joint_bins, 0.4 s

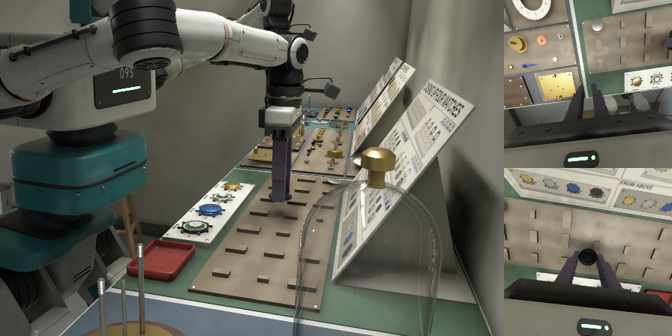R joints 109 7 -103 80 -70 83 -115, 471 14 45, 1 0 -100, 8 -100 0, 44. L joints 124 64 -98 115 113 -104 57, 370 292 143, 0 0 -100, 8 -100 0, 19. Torso joints 268. Base. Camera 675 -837 332, -29 92 -27, 95 31 4

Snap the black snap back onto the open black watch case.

141 186 126 211 124 121 151 69 128 128 128 128 128 128 128 38 127 128 128 128
